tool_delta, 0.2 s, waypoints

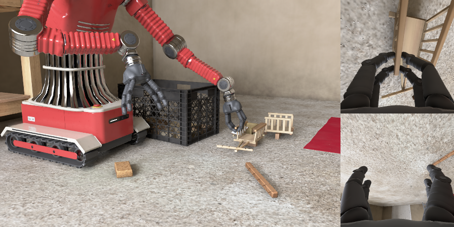R -87 207 1123, 27 90 -35, 78 0 62, 126, tips 18 -74 147, 18 74 147, -18 74 147, -18 -74 147. L 341 423 1655, 27 96 -8, 84 -28 -46, 9, tips 18 14 147, 18 -11 147, -18 -10 147, -18 8 148. Camera 511, 0 20 98, 100 1 0

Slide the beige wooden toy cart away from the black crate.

Rr500500500 L500500500500500500511t500506500i500494500m500492500r500509500
